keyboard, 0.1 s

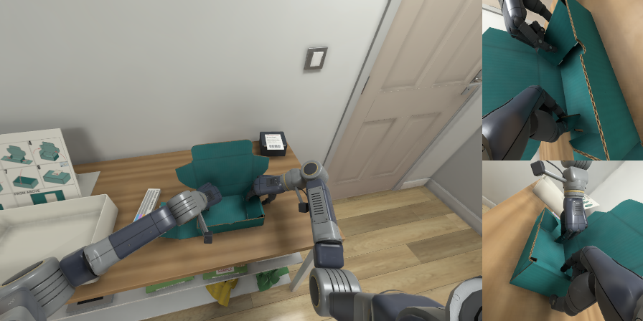R 55 612 427, -29 95 14, -96 -29 3, 28, tips 15 15 124, 15 77 126, 6 41 69, -10 40 66, -21 39 60. L -131 617 419, -40 83 39, -77 -8 -63, 0, tips 10 -41 123, 16 -52 125, 6 -45 63, -10 -43 56, -22 -42 51. Base. Camera 659, 0 69 72, 100 0 0

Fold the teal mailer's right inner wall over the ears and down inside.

R> z2 index 0 1 -1 middle 0 1 1
